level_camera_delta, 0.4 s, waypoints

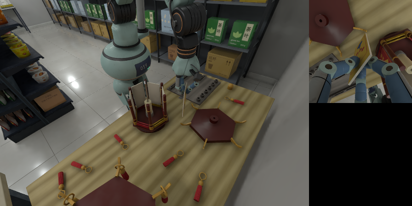R 94 362 441, 4 100 -1, -96 4 28, 1, tips 0 -10 147, 5 5 146, -6 5 146. Base. Camera 562, -5 69 72, 100 8 0

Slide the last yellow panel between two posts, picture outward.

R415505465499561500502t499515492i483489489m514490490 B500500500
